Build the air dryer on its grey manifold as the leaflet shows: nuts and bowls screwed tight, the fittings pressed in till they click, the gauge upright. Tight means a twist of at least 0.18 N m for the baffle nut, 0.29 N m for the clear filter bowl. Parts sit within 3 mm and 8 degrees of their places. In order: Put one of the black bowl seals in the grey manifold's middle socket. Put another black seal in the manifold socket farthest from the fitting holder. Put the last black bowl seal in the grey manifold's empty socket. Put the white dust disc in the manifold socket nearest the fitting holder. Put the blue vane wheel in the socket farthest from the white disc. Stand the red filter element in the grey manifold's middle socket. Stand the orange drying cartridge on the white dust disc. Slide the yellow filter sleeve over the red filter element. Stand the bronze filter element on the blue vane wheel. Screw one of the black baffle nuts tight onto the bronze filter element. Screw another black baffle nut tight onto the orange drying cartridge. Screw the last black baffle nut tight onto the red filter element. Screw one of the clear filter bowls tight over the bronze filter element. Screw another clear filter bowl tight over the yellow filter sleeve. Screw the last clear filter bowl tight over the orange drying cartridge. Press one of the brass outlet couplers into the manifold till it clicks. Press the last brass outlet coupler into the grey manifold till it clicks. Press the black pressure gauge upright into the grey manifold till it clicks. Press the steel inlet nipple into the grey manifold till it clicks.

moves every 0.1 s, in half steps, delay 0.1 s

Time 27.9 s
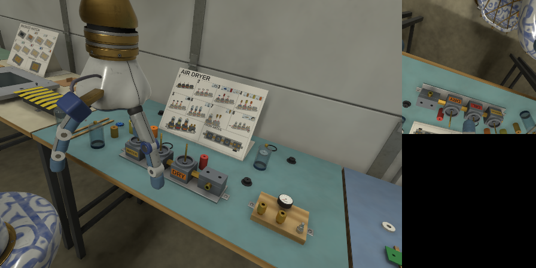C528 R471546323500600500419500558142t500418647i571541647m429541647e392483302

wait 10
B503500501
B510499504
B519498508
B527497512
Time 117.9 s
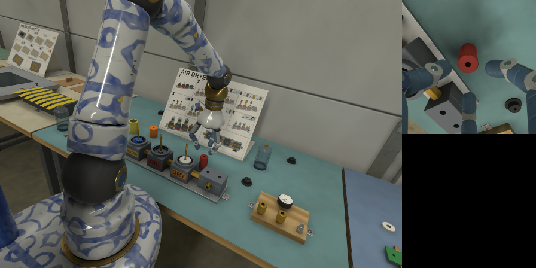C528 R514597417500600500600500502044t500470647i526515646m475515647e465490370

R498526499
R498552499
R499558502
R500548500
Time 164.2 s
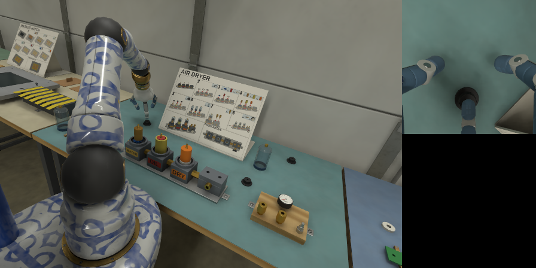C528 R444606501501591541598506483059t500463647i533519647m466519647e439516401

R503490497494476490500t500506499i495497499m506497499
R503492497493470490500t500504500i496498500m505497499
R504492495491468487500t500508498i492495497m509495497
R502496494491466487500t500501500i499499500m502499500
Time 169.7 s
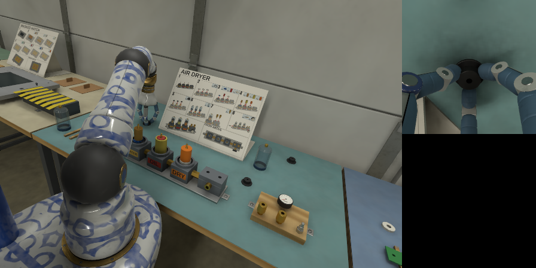C528 R447617492500600501497499600022t500482647i517510647m484510647e452534413

R501454482500490500500
R502452469500482500500
R503454459500472500500
R505458452498466499500
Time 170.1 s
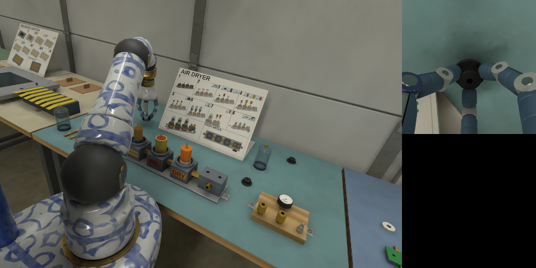C528 R448608488500600501489499599022t500482646i518510647m484510647e453525409

R506462443498464499500
R505464439498464499500
R506462435498464499500
R506462433498464501500
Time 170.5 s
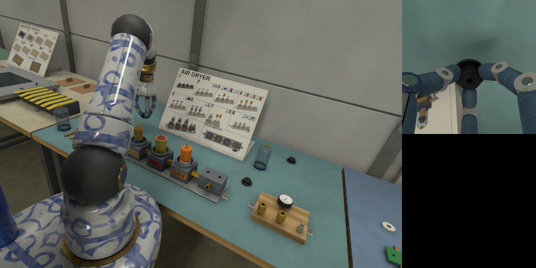C528 R449599476500600501463499593022t500482646i518510647m484510647e456511398

R504464433498464501500
R504466435498464499500
R504466435498464499500
R506466435498464499500
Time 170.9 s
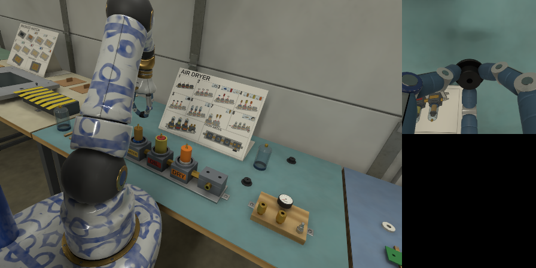C528 R450591461500600501439499579022t500482646i518510647m484510647e459499385

R506468435498464499500
R504468435498464501500
R506468435498464501500
R506470435498464499500
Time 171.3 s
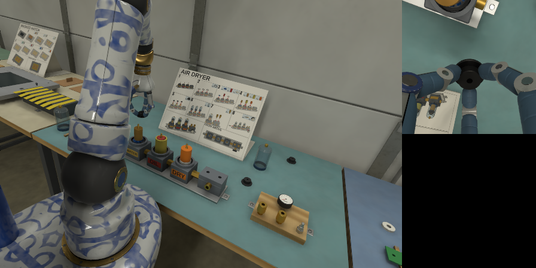C528 R451584447500600501419499559022t500482646i518510647m484510647e460490371

R505472439498464499500
R504478443498466499500
R503486451498472499500
R501496459498476501500
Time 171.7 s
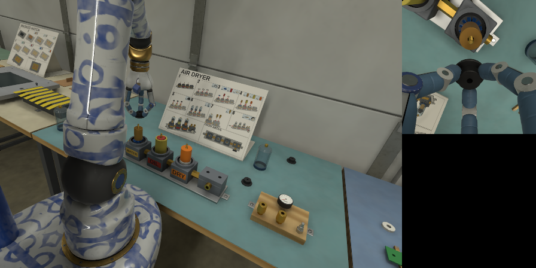C528 R453578433500600501406500535022t500482646i518510647m484510647e458485357

R502510469498484501500
R503518480
R501514490
hold
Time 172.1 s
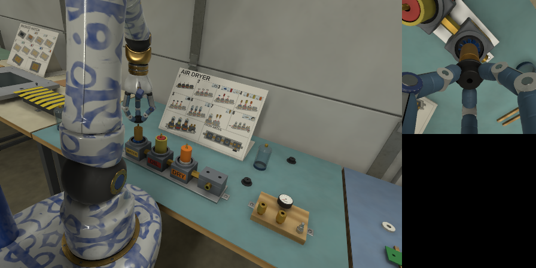C528 R453580426500600500403499523022t500482646i518510647m484510647e457483352

hold
hold
R499504502
R499508504
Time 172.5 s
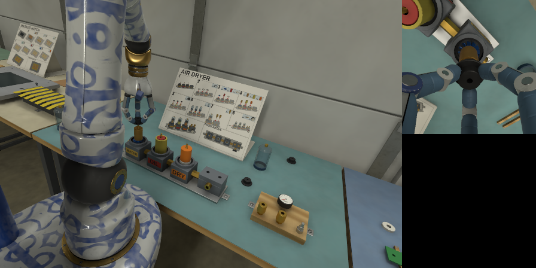C528 R453581425500600500403500524022t500482646i518510647m484510647e457483352

R499510504
R499508504
R501508502
R502510501
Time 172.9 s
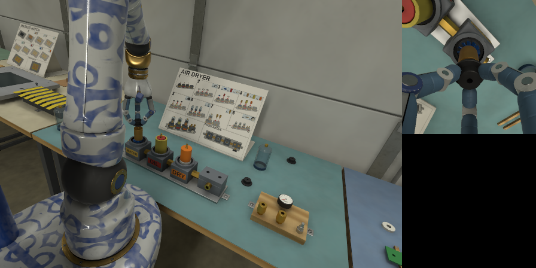C528 R453583426499600500403500524022t500482646i518510647m484510647e457484353

hold
hold
hold
R500504500
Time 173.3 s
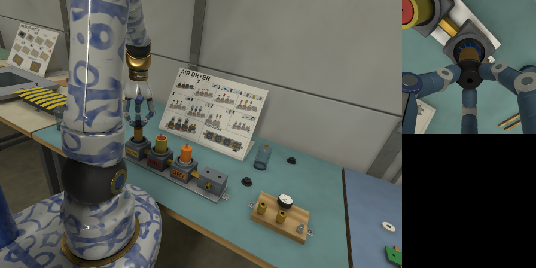C528 R453584426499600500403500524022t500482646i518510647m484510647e458484354

R500508500
R500508500
R500506500500506500500
R500506500500542500500
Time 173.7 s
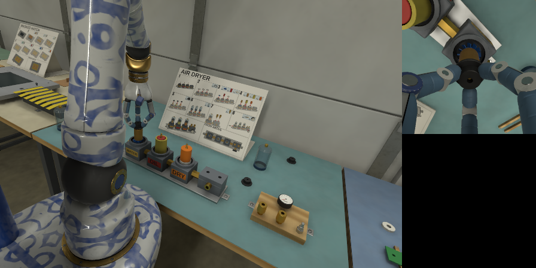C528 R453585426499600500403499524022t500482647i518510647m485510647e458484354

R502504501500580500500
R502506499500596500500
R502506499498598499500
R502506499498600499500
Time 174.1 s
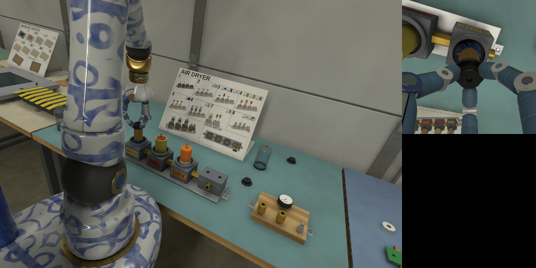C528 R453586426499600501432499574022t500481647i518509647m485510647e457484354

R501506498498602499500
R501506498498600499500
R501506498498600499500
R501506498500600500500
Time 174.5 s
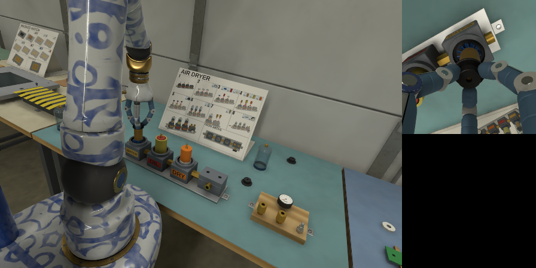C528 R454586426500600500502500600022t500481647i519509647m485510647e457484354

R499506498500602500500
R498506499498602499500
R498506499498600501500
R498506499499600502500
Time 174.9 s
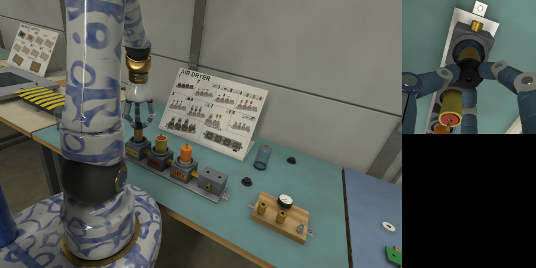C528 R454586425500600501571499571022t500481647i518509647m485509647e456484354

R498506499499600502500
R498506501498600501500
R498506501498600501500
R498506501500600500500
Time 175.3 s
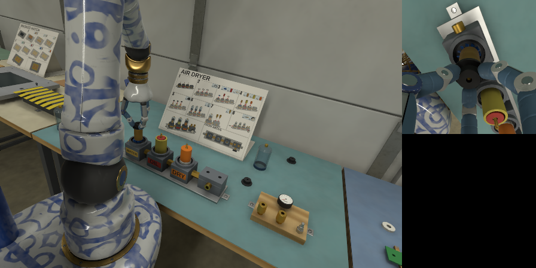C528 R453586425500600500600500502022t500481647i518509647m484509647e455484353

R498506501500600500500
R498504501499600502500
R499504504499600502500
R499504504499600502500
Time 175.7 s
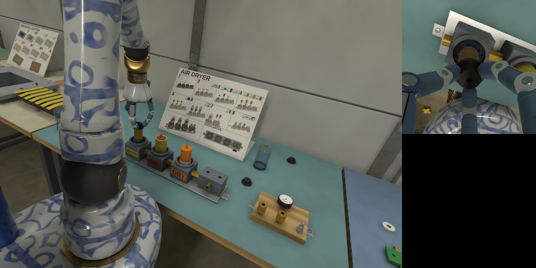C528 R453586425500600500574500432022t500481647i518509647m485510647e455484353

R499504504499592502500
R499504502499558502500
hold
hold
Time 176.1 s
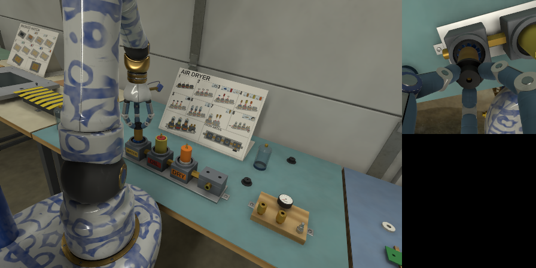C528 R452586425500600500529500404022t500481647i518509647m485510647e454484354

hold
Rt500515493i480490489m518489489
Rt500507496i489495494m509494494
Rt500497499i499501498m498501498
Rt500494500i503503500m494503500
Rt500493500i504503500m493503500
R500502500t500495501i505503501
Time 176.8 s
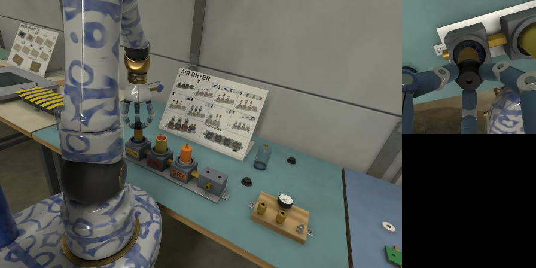C528 R453586425500600500529500404027t500478646i519510646m482511646e454484354

Ri505503501m498501501
Rt500500501i502502500
R500498500500476500500t500501500i499500500
R502496501502432501500
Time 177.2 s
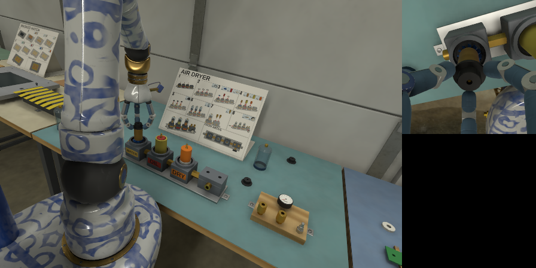C528 R453586425500600500531500405036t500474647i523513647m478513647e454484354

R502496501502404501500
R502496499501396498500
R502496501501394498500
R502498501500392500500
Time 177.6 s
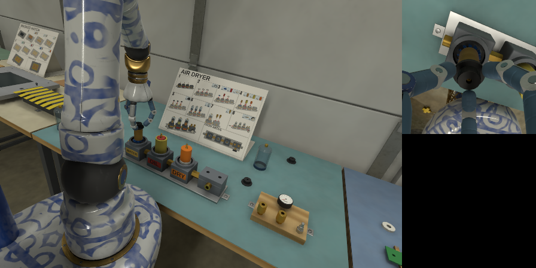C528 R453585425500600500586500449034t500475647i522513647m478513647e455484354

R502498501500394500500
R500500500500394500500
R500500500500392500500
R500500500500394500500
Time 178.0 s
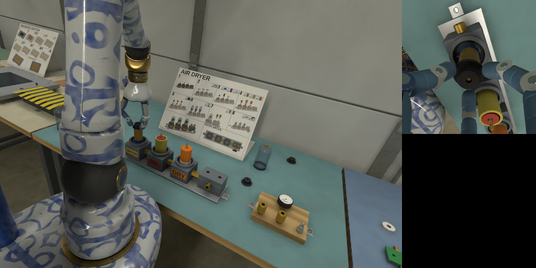C528 R453585425500600500596500529034t500475647i521513647m478513647e455484354

R501500502500394500500
R499500502500394500500
R500500500500392500500
R500500500500394500500
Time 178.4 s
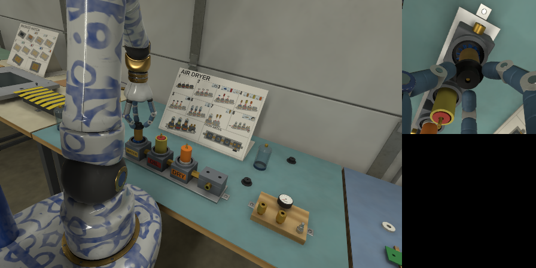C528 R453585426500600500543500590034t500475647i521513647m478513647e456484354

R500498500500394500500
R500500500500392500500
R500500500500394500500
R500500500500394500500
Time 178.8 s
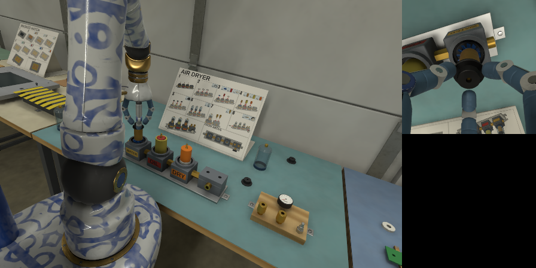C528 R453585426500600500464500593034t500475647i521513647m478513647e457484354

R500500500500394500500
R500500500500394500500
R500500500500394500500
R501500498500394500500
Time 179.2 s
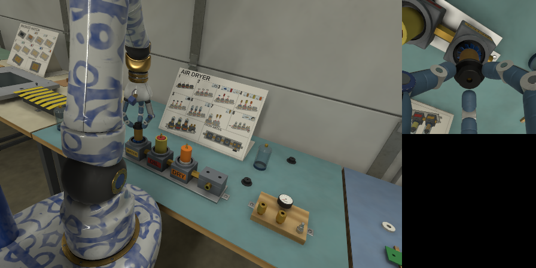C528 R453585426500600500407500537034t500475647i521513647m478513647e457484354

R501498498500392500500
R500498500502392501500
R500500500502394501500
R500502500501394498500
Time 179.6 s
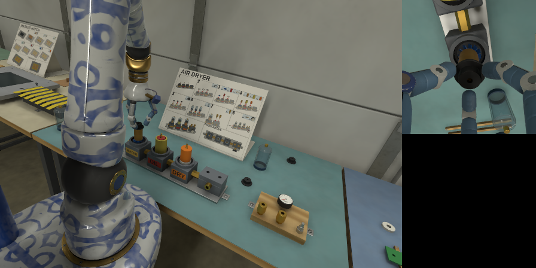C528 R453585426499600500410499456034t500475647i521513647m478513647e458484354

R500504500501394498500
R500504500500394500500
R500502500500418500500
R500500500500462500500
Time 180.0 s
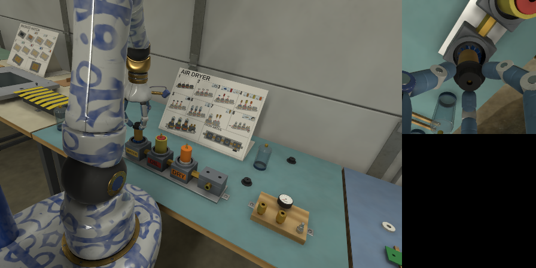C528 R453586426500600500468500405034t500475647i521513647m478513647e459484354

hold
hold
Rt500503500i498498500m503498500
Rt500505500i496497500m505497500
Rt500505500m505497499
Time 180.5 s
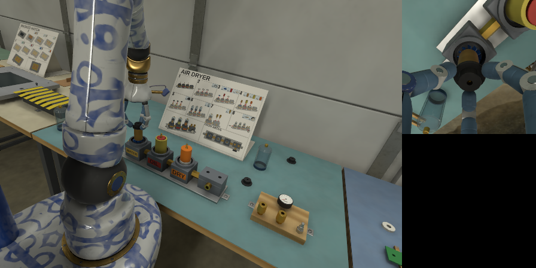C528 R453586426500600500477500403031t500477647i521512647m479512647e459484355

Rt500505500i496498500m506497499
Rt500505500i495498500m506497499
Rt500505500i499500500m501499500
Rt500503499i496498498m505497498
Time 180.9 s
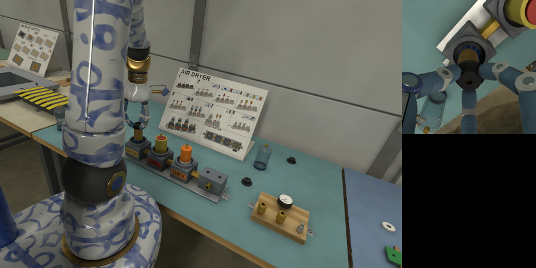C528 R453586426500600500477500403024t500482647i518510647m482510647e459484354

Rt500508495i488493493m512493493
Rt500514492i481488489m520488488
Rt500516492i478487488m522487487
R502502501502508501500i478488487
R502502501502544501500
R502502501500586500500
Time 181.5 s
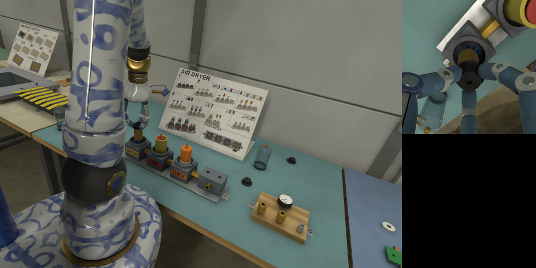C528 R453586426500600500474500403023t500483646i518510647m482510647e459484354

R502502501500604500500t500515492
R500502500500608500500
R500502500500606500500
R500502500500606500500
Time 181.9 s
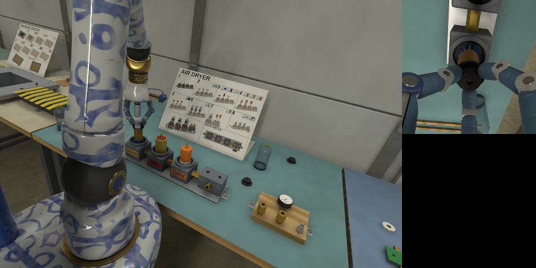C528 R453586426499600500417499445023t500483646i518510647m483511647e458484354

R500502500501606498500
R500502500499608498500
R500502500498608499500
R500502500500606500500
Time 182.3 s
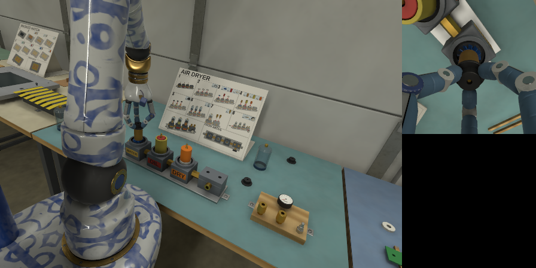C528 R453586426500600500403500523023t500483646i519510647m483511647e458484354

R500502500500608500500
R500502500498606499500
R500502500498608499500
R500502500500608500500
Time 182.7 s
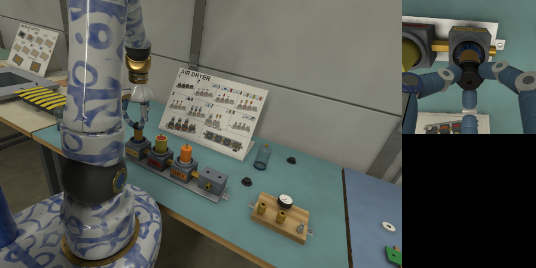C528 R453586426500600501449499586023t500483646i519509647m483511647e457484354

R500502500500608500500
R500502500498608501500
R499502502498606501500
R499502502499608502500
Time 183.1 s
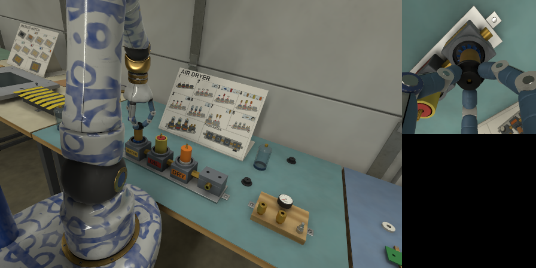C528 R453586425500600501529499596023t500483646i519509647m483511647e456484354

R498502501499606502500
R499502502499608502500
R499502502499606502500
R499502502500606500500
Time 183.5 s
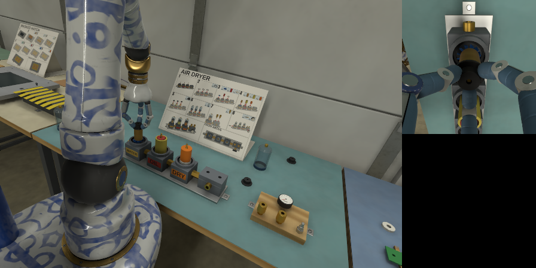C528 R453586425500600500590500544023t500483646i519509647m483510647e456484354

R499502502500608500500
R499502502499608502500
R499502502501608502500
R499502502502606501500
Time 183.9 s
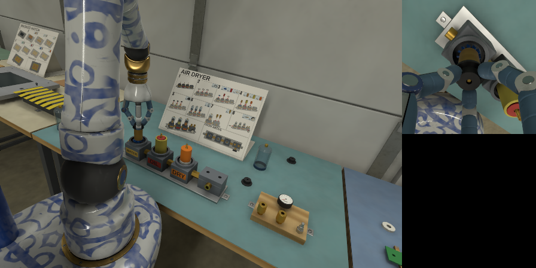C528 R453586425500600500594500465023t500483646i519509647m483511647e455484354

R499502502500606500500
R501502502499600502500
R501502502501562502500
R501502502502522501500
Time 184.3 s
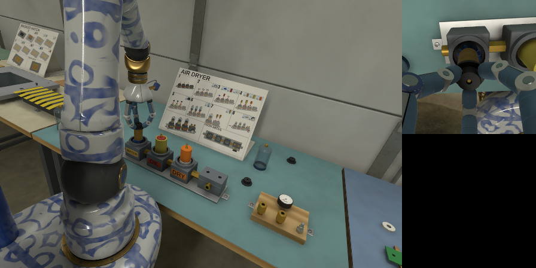C528 R453586425500600499541499409023t500483646i519509647m483511647e455484355

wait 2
Ri478489488m521487487
Rt500510495i484492491m516490491
Rt500500499i495498497m505497497
Rt500493500i502502499m497501499
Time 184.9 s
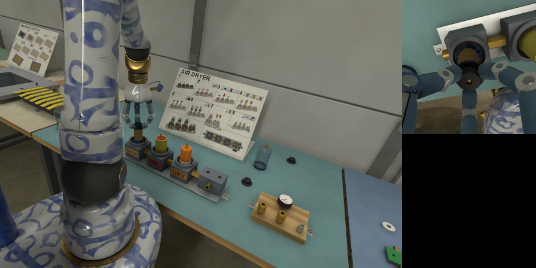C528 R453586426500600500532500405023t500483646i518510647m483511647e454484355

Rt500492501i503503500m496502500
Rt500492501i504503501m495502500
Rt500497501i503502501
Rm496502500
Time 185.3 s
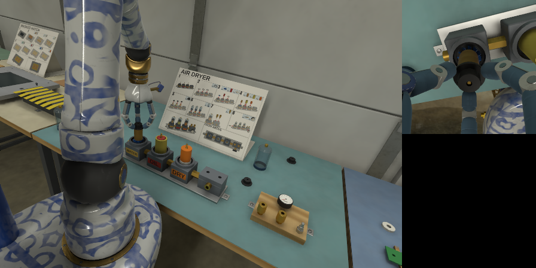C528 R453586426500600500532500405033t500474647i521512647m479512646e455484355

R498500499500492500500t500501500m499500500
R500498500500454500500m501500500
R500496500500414500500
R501496498502396501500
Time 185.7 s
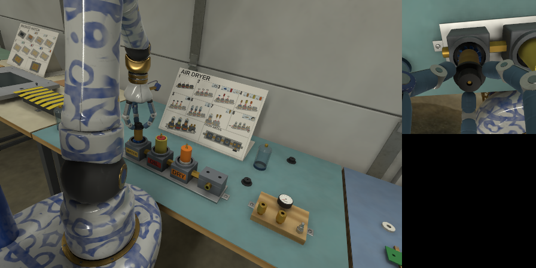C528 R453586426500600500554500416035t500475647i522513647m477513647e455484354

R501496498502394501500
R500498500500394500500
R500500500500394500500
R500500500500394500500
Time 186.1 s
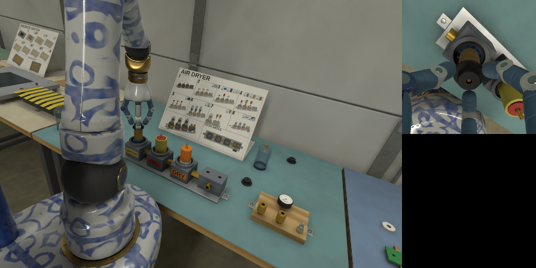C528 R453586426500600500598500482034t500475647i522513647m478513646e455484354

R502500501500396500500
R502500501502394501500
R500500500502394501500
R500498500501394498500
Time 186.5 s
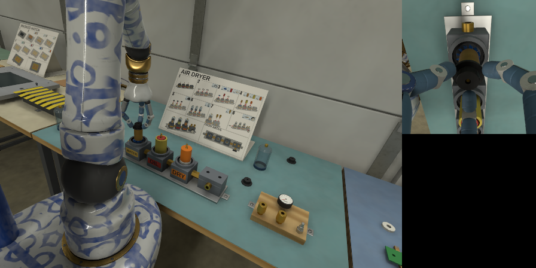C528 R453586426499600501580500560034t500475647i522513647m478513646e456484354

R500500500501394498500
R500500500500392500500
R500500500500394500500
R500500500500394500500
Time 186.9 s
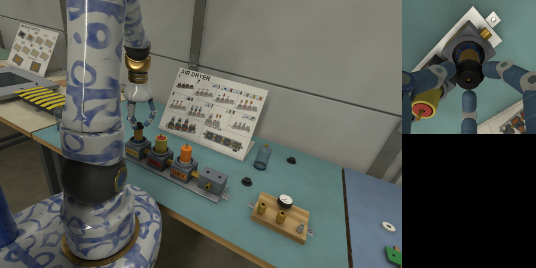C528 R453586426500600501510499599034t500475647i522513647m478513646e456484354

R500500500500394500500
R500498500500394500500
R500498500500394500500
R500500500500394500500
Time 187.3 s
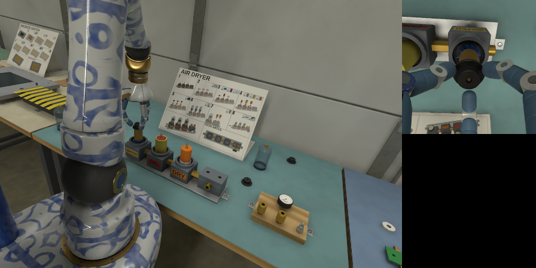C528 R453585426500600500435499576034t500475647i522513647m478513646e457484354

R500500500500392500500
R500500500500394500500
R501500498501394498500
R501500498502394499500
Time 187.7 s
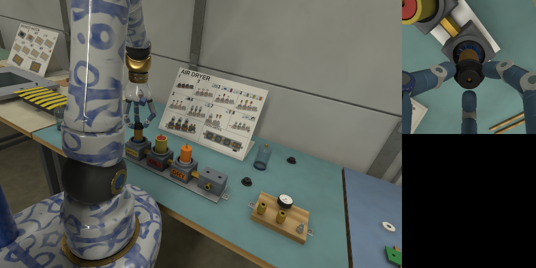C528 R453586426500600500400500503034t500475647i522513647m478513646e458484354

R500500500502394501500
R500500500500392500500
R502502501500392500500
R500504500500394500500
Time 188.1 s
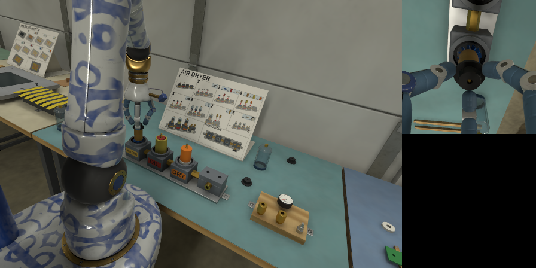C528 R453586426500600500430500429034t500475647i522513647m478513646e458484354

R500504500500402500500
R500502500500440500500
R500500500502478501500
hold
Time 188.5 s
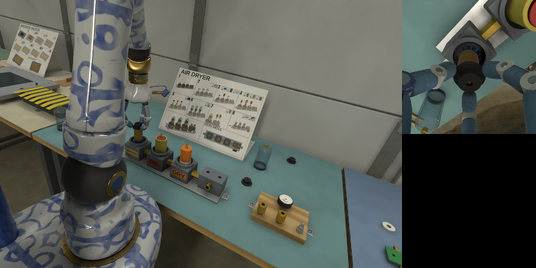C528 R453586426500600500480500402034t500475647i522513647m478513646e459484355

hold
Rt500503500i497498500m502498500
Rt500505500i495497500m504497500
Rt500505500
Rt500505500i499500500m504498500
